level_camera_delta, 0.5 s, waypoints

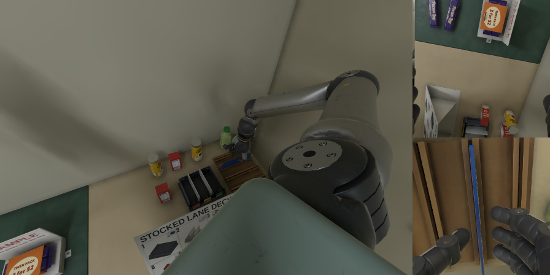R 161 715 531, -4 100 9, -42 -9 90, 21, tips 0 -20 145, 23 18 147, 0 19 147, -23 19 147. L -518 282 86, 0 100 0, -51 0 86, 126, tips 0 76 145, 23 -74 147, 0 -74 147, -23 -74 147. Base. Head -46 47. Camera 799, 0 74 68, 100 0 0

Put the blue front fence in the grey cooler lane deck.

R501519500500500500481t500511500i500491500m500491500r500491500 L500500501 B500500500
